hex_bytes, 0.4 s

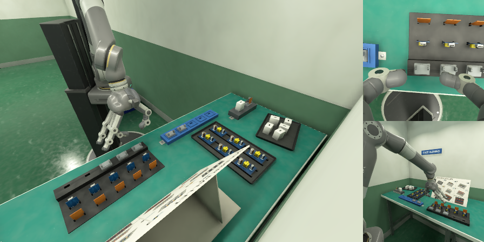R -187 430 495, 16 97 -18, -75 0 -67, 47, tips 0 -36 158, 30 122 159, 0 34 160, -30 124 157. Base. Camera 564, 0 61 80, 100 0 0

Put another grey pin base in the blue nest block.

772D108637F781D7F4AFF800800800800800800800800800800800800800800800
